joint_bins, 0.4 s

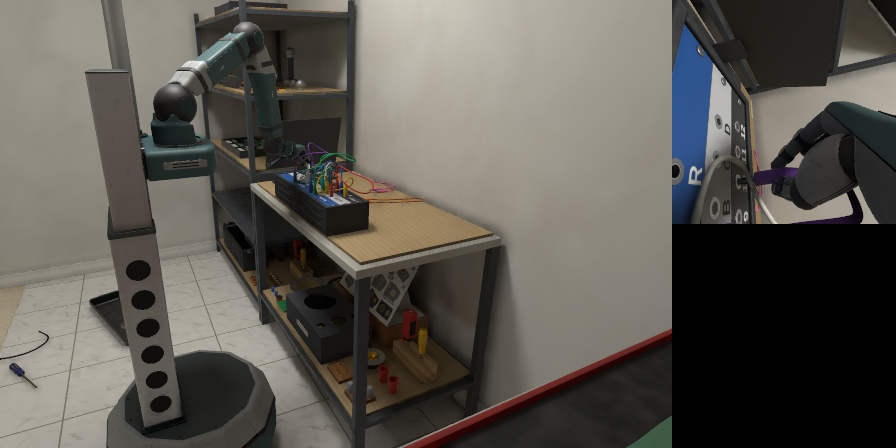R joints -29 52 119 -60 -36, 575 279 934, 67 -3 -75, 47 80 38, 0, tips 7 39 123, 18 57 125, 6 45 63. Torso joints 734. Base. Camera -73 -1338 1339, 40 85 -35, 91 -42 0

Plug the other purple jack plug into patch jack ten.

127 128 130 127 128 0 128 128 128 128 128 128 128 128 128 128 128 128 128
